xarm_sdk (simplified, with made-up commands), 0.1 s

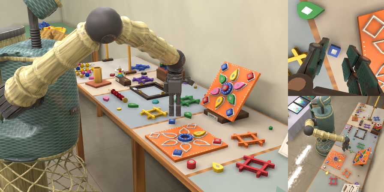R 610 172 863, 0 0 -100, 27 -96 0, 40. Base. Camera 1027 -1324 1487, -33 88 -34, 94 34 -3
arm.set_servo_cartesian([610.3, 172.5, 862.7, 179.8, 0.2, 15.5])
arm.set_gripper_position(303)
base.move(0.0, 0.0, 0.0)

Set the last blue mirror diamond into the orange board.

arm.set_servo_cartesian([602.9, 180.4, 850.5, 180.0, 0.0, 12.6])
